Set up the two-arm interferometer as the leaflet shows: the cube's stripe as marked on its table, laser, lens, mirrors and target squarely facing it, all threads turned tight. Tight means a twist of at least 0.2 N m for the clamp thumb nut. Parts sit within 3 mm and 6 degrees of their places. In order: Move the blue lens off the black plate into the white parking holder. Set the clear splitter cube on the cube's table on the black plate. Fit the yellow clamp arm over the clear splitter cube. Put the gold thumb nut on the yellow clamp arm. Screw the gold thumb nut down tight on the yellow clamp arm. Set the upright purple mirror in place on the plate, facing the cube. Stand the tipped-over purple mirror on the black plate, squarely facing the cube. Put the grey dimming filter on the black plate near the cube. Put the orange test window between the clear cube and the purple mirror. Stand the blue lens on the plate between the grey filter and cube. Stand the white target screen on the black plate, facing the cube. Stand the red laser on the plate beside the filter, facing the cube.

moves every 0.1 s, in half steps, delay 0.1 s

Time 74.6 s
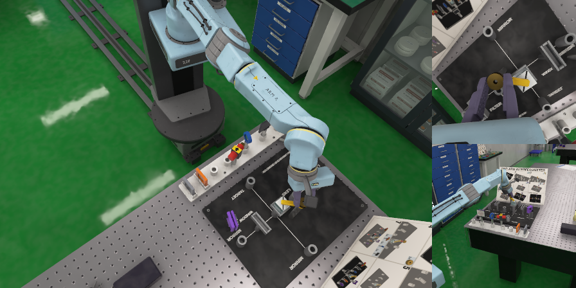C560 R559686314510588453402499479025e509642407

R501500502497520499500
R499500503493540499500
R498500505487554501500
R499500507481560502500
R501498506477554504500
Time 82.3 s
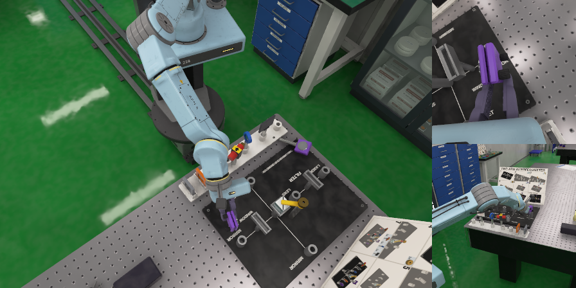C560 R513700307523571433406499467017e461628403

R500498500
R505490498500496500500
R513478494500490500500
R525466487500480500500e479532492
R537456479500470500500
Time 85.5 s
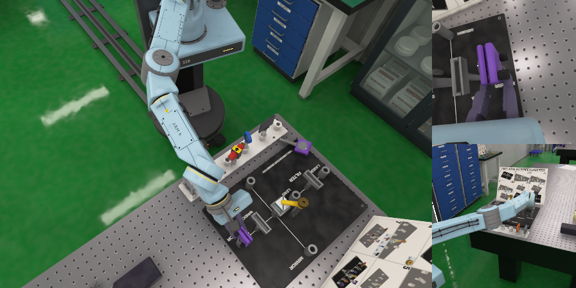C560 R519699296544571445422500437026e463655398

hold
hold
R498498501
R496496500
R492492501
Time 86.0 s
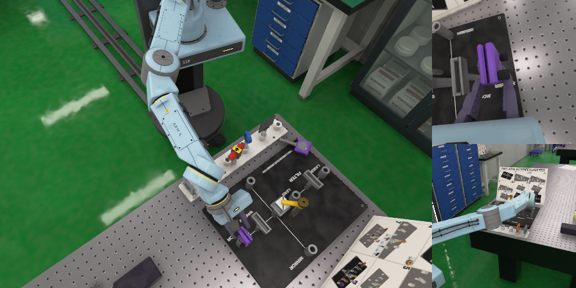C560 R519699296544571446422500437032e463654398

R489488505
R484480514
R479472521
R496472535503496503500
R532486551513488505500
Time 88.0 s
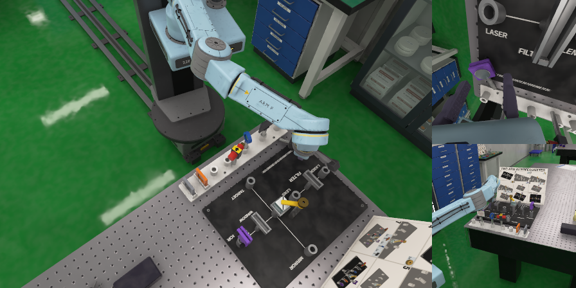C560 R572702359517597517456523413058e500647402

R509502509
hold
R500500500
hold
R500504500502498499500
R501514502505498498500
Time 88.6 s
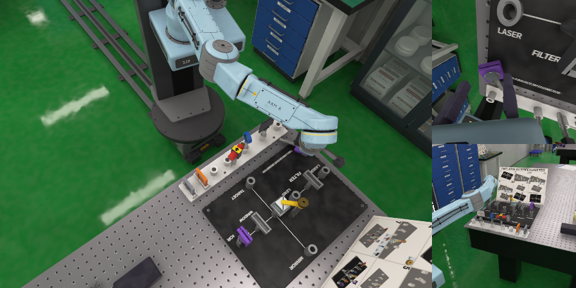C560 R575702362515597520457525413058e504649403

R503526507506498495500e498532495
R505532511e493532494
R505534511502500499500e497522497
R506532513e501518497
R507528510e497520499
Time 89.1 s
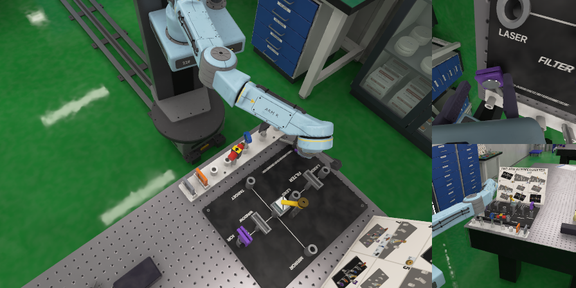C560 R575709364517596524459529414058e503655403

R504520509e497516497
R502510505500500500460
R501506502500500500460
R500502500500500500460
R500500500500500500460
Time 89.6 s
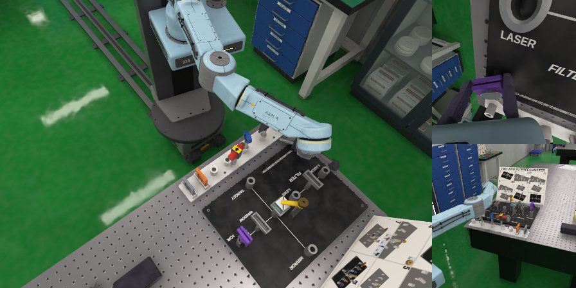C560 R577714366516596524459529414046e503658403

R500500500500500500490
R500500500500500500490
R500494500500500500490
R500482500
R500466500
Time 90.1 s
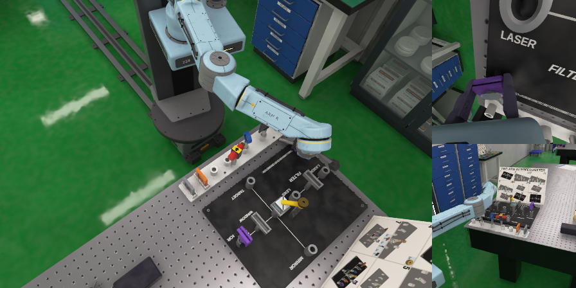C560 R577713366516596524459529414043e503658402

R500456500
R497452488495498494500
R492456468485498481500
R487458451474500468500
R486456440469500461500
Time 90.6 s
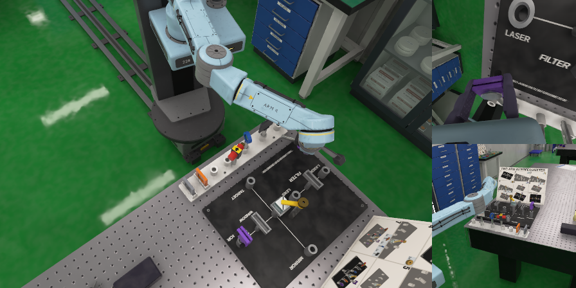C560 R576703363522596519461527412043e499652401

R485450432467498456500
R484450430466500454500
R482454431468502453500
R484456430467504451500
R482460431469504450500
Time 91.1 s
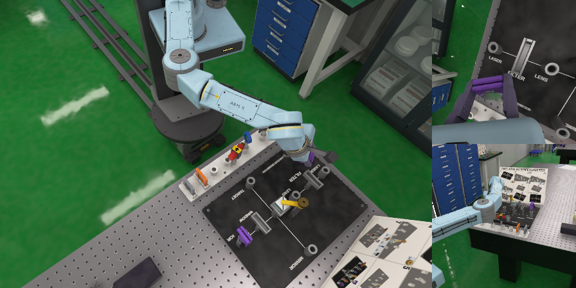C560 R572690346558581492469513406043e477654398

R482464431470506448500e451580503
R482472431471506450500
R482480436474506452500
R483484448479506459500
R487492462485506472500
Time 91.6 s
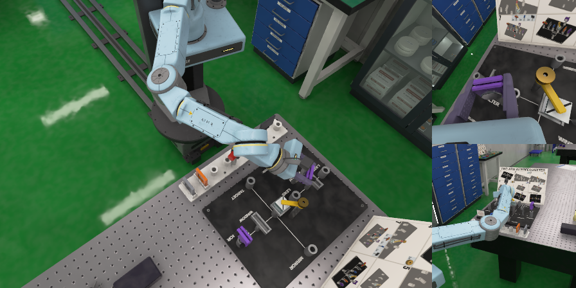C560 R567681327586543471467502405043e466673399

R494496476492504482500
hold
hold
hold
hold
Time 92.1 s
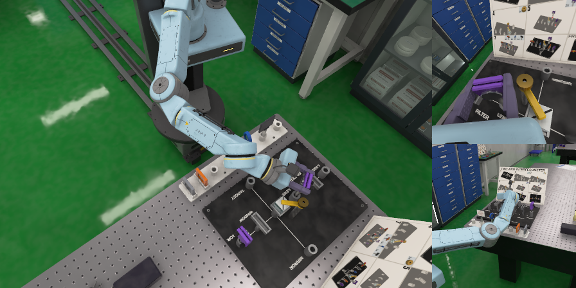C560 R565680322590527466465500406043e467681400

R500506500
R501510502
R501514502
R500516500
R500522500
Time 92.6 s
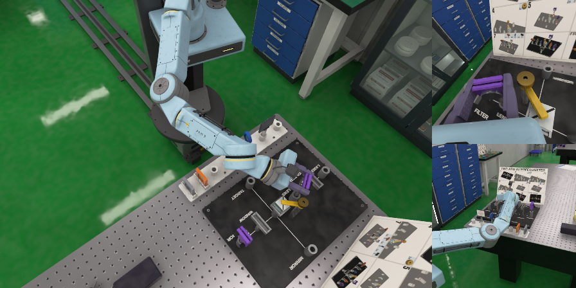C560 R565682322590528466465500406043e467682400

R500528500
R500532500
R500530500
R500522500
R500514500
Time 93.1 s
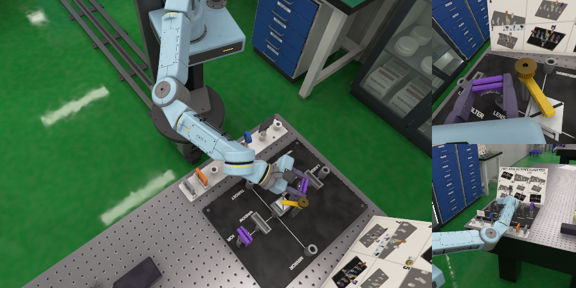C560 R565690322590528466465500406043e467686401

hold
hold
R500502500500500500514
hold
hold
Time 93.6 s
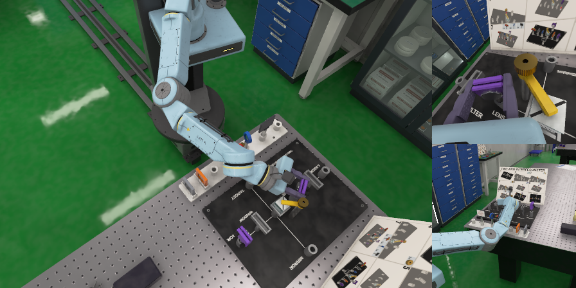C560 R565691322590527466465500406047e468687402

hold
hold
R493498499
R485496500
R476492504
R467490510
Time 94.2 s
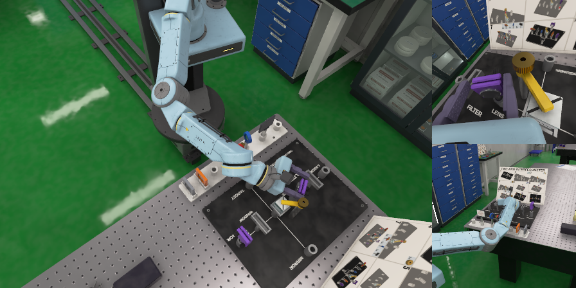C560 R564691322590527466465500406058e466688402

R455486516
R443482519
R439480521e425480508
R437480522e423472509
R437482522
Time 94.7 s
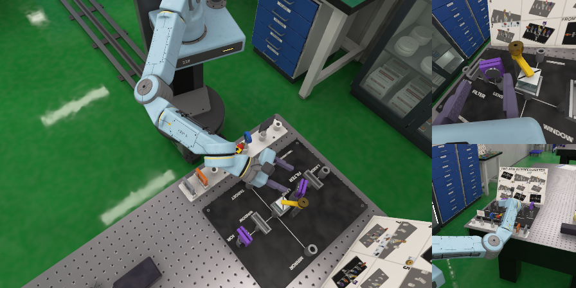C560 R551687326590527466464500407058e451686403

R444484521500500500500
R468490512501506502500
R495496502501512502500
R509498500500514500500
R508498499500514500500e488456497
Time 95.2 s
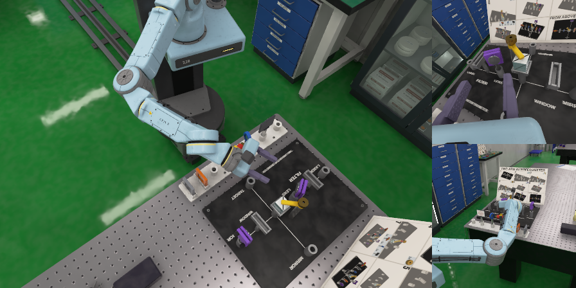C560 R540683330588528462460500408058e437681406

R508496499501514502500e490436493
R507498501501514502500e494426492
R507500501501514502500
R508500503500514500500
R513500505500516500500e506520499
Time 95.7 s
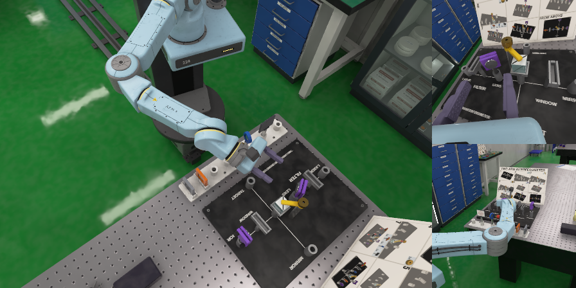C560 R542683330582529450448500414058e435665404

R514500502501522502500e513554501
R514496498501526502500e522558499
R512498497501526502500e525546497
R513496499501526502500e527532497
R516496502503532501474e536522492
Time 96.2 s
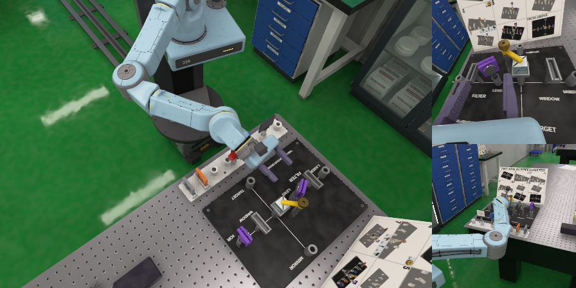C560 R546683330570530435432499426058e440675404

R523500503503542501500e553510487
R528500503503552501500e571492481
R531498506503558501500e587470478
R529500507503560501500e594454479
R530500508503560503500e611446483
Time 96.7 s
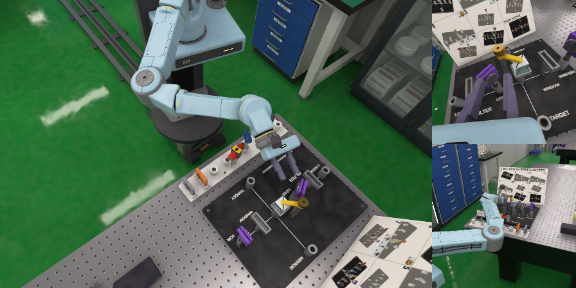C560 R552682331538533414409500460032e455675400

R531500510505562502500e626452491
R532498512504564500500e634458501
R530500513504562500500e633482512
R527500512504556500500
R523502512505540502500
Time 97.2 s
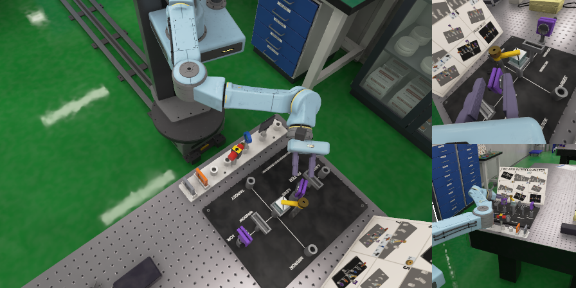C560 R560682333486536408401501515032e487665399

R513502509503526503500
R504500505
hold
hold
hold
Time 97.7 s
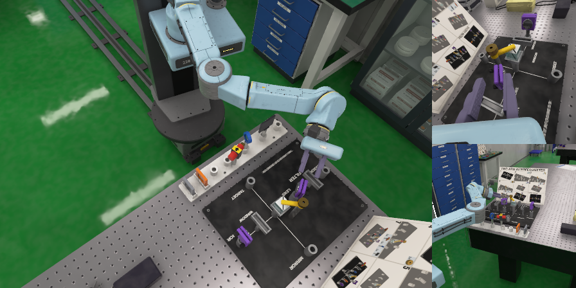C560 R563682335467537413407500536032e502666402

R500510496
R500518491
R501522488
R501520488
R502516490
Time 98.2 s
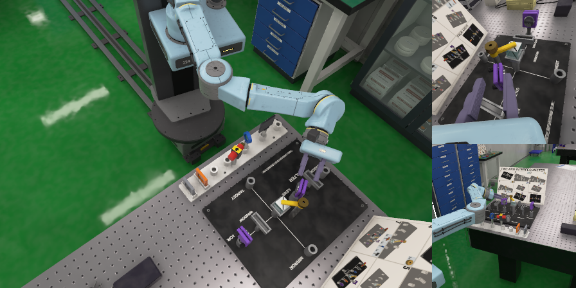C560 R563685334467537413407499536032e502667403

R502512495500500500468
hold
hold
hold
hold
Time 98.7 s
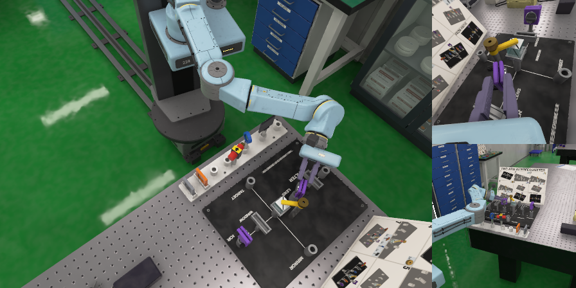C560 R563688332467537413407499536018e503668403

hold
R500496500
R500480500
R500460500
R498444501
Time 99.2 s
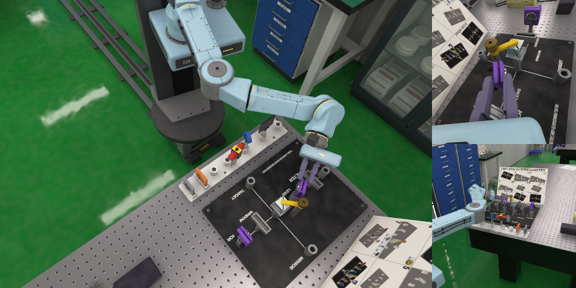C560 R564686332467537413407499536017e503667403

R503440497499498498500
R526456480500490500500
R545476460500480500500
R540492442500464500500e499502498
R523496430500450500500
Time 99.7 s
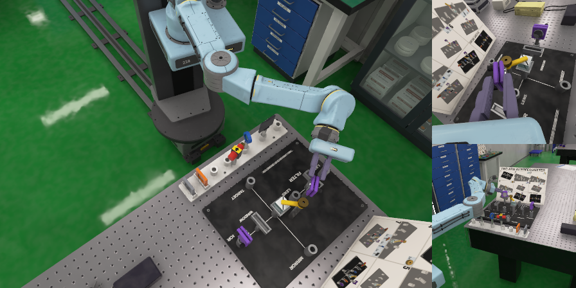C560 R568675328473538411404499529017e507658404

R510500425500442500500
R509498432497440499500
R507500438499444498500
R506502440500446500500
R506500449500452500500
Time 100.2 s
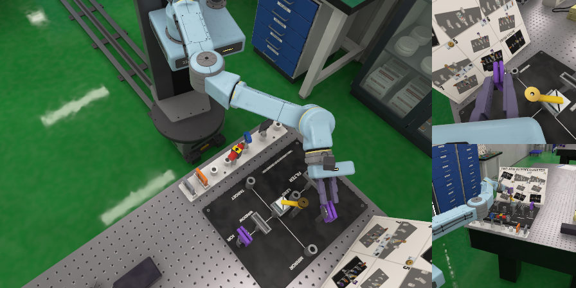C560 R573674309518538409402500480017e495657400

R500500456499462498500
R501500462500466500500e512534503
R501500469498472501500e525538506
R500502471499476498500e534514507
R501498482497486499500e525494506
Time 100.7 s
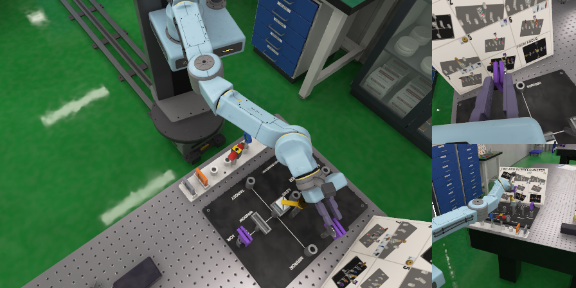C560 R573675298548539421415500448017e496660401

R499496494498494501500
hold
hold
R487506491
R475510483500502500500
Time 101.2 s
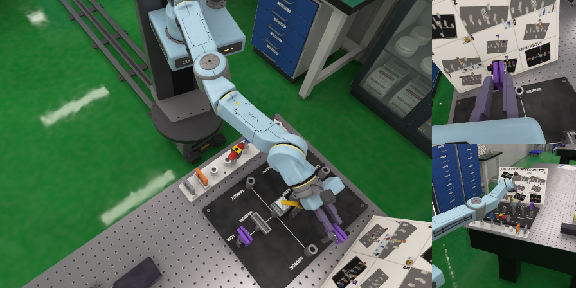C560 R573674296553538424418500442017e500659402

R469516481
R475518483498502501500
R484520490
R497518497
R499522498
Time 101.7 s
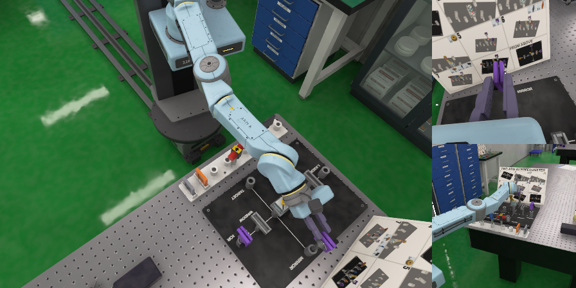C560 R567679292552538424418499443017e500662402

R500526500
R500526500
R500516500
R500508500
hold
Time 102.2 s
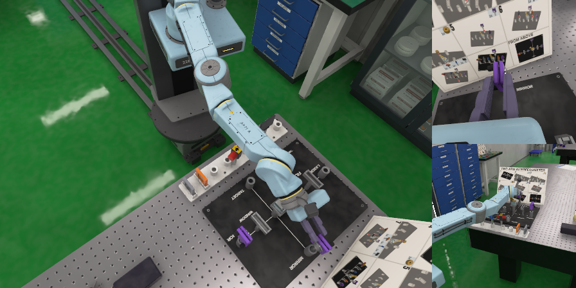C560 R567685292552538424418499443017e500665402

hold
R500500500500500500515
hold
hold
hold
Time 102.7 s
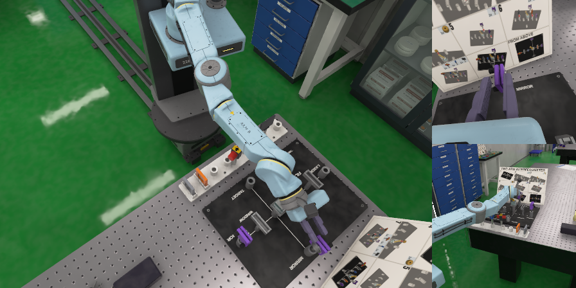C560 R567685292552538424418499443026e500665402

hold
R497498499
R493492499
R487474506
R479460512500502500500
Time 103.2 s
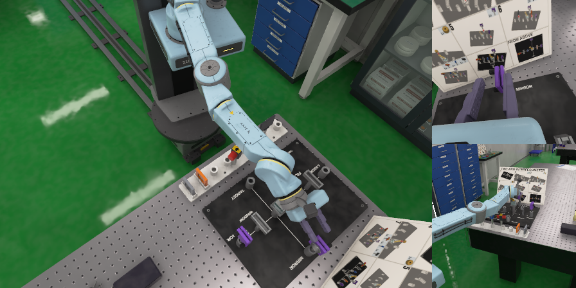C560 R567684292552538424418499443032e499665402

R464466503506514504500
R449486488514526507540
R437498478519534509500
R427508474522540510500
R440524479519534507500
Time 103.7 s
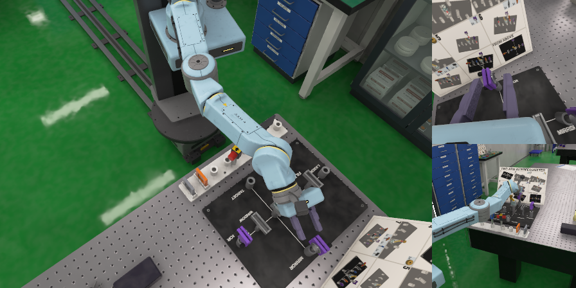C560 R555678290537546420409500458042e492658400

R458542486513524505500
R476546491508514503500
R492536497
R498518501
hold
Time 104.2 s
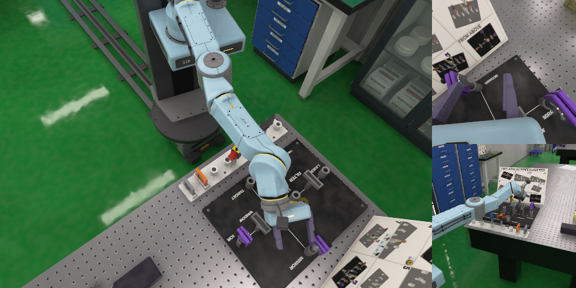C560 R545687287519556420403499476072e501659402

hold
R500500500
R500500500
R503500503
R509500505
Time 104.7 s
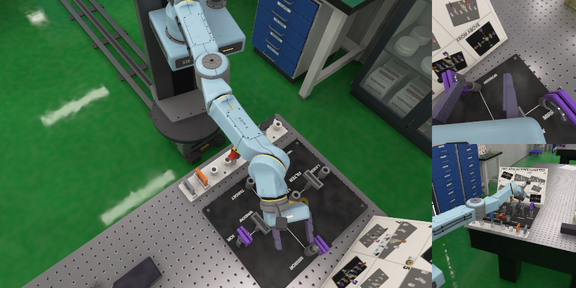C560 R545688287519556420403499476072e500660402

R508500507502502499500
R506500508502504499500
R507498510500504500500
R512500512500504500500
R515500513500506500500
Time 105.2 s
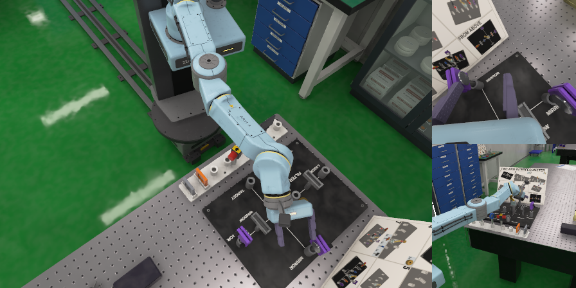C560 R547688289517557419402500479072e498659401

R514500511500506500500
R513500509500506500500
R514500507500506500500
R518500505500506500500
R516500502500506500500
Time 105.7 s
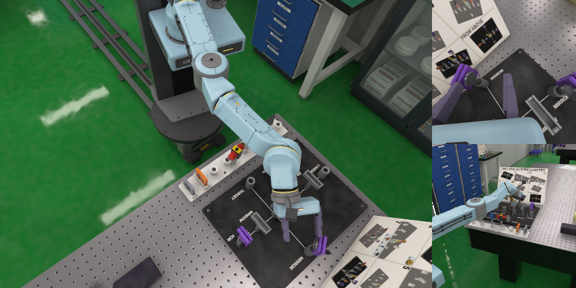C560 R551688292513556418401500484072e499659401

R511500500
R508502499500502500500
hold
hold
hold
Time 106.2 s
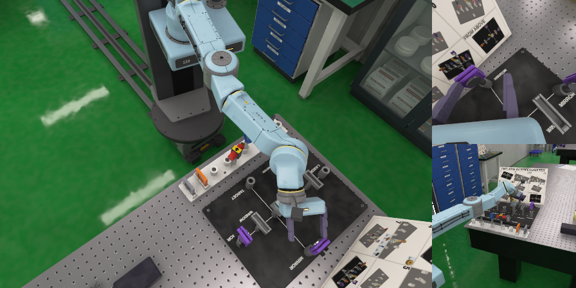C560 R553688292511557418401500487072e506659403

hold
R496486506
R488474512
R465472520505496502500e412488476
R450484529512488503460
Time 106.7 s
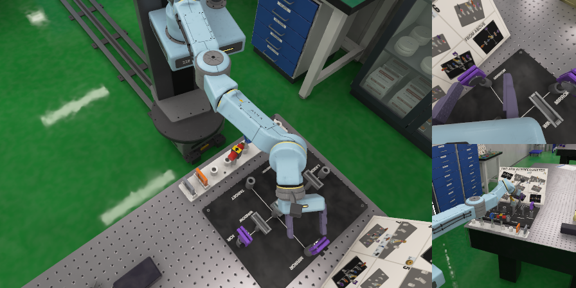C560 R551684294511557418401499486072e500657402

R427492537519484503460
R410498549524480505460
R401502553527478506461
R398502555527476506500e374500509
R399504554526476508500
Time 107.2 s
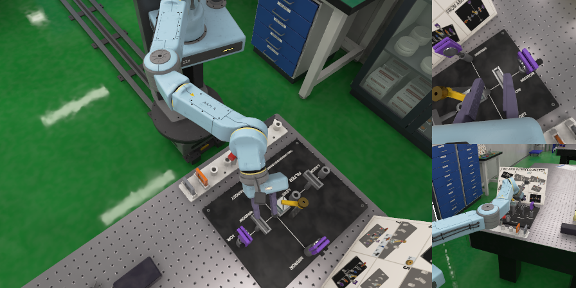C560 R529682306521571433405499470027e466654398

R399506554525476511500
R399506554525476511500e411492521
R399512554525478511500e417502525
R399528554525478513500e426508525
R403540553524478513500e431512527
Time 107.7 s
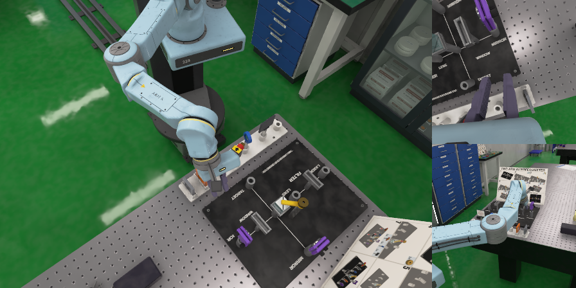C560 R502685321525586455413499450022e439654403

R415546545520480511500e441514525
R425548538518484510500e453516521
R445544529512488508500e467518515
R464530518509492505500e480516509
R484512509
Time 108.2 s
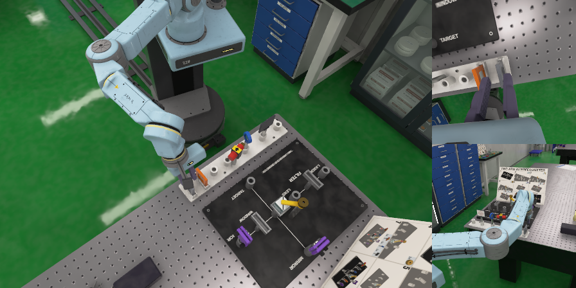C560 R483696331522593472422500437022e423658410

hold
R498504501501500502500
hold
R500500500
R505510502
